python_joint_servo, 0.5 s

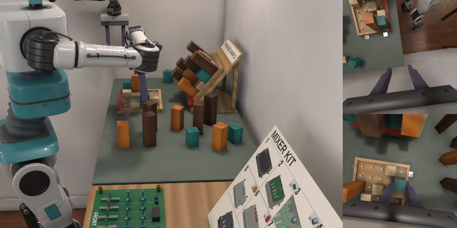R joints 80 4 -86 84 -107 93 101, 458 38 66, 11 -4 -99, -36 -93 0, 37. L joints 122 66 -122 91 -78 87 -89, 463 427 167, 0 0 -100, -93 36 0, 58. Torso joints 394. Camera -79 -1379 675, 38 82 -42, 91 -42 1
right.servo_j([1.399, 0.068, -1.506, 1.465, -1.861, 1.626, 1.754])
right.gripper.move(0.037)
left.servo_j([2.131, 1.150, -2.132, 1.590, -1.357, 1.526, -1.561])
left.gripper.move(0.058)
torso.move(0.394)

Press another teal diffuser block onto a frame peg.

right.servo_j([1.390, 0.069, -1.515, 1.468, -1.874, 1.615, 1.758])
right.gripper.move(0.000)
left.servo_j([2.131, 1.149, -2.131, 1.588, -1.356, 1.526, -1.563])
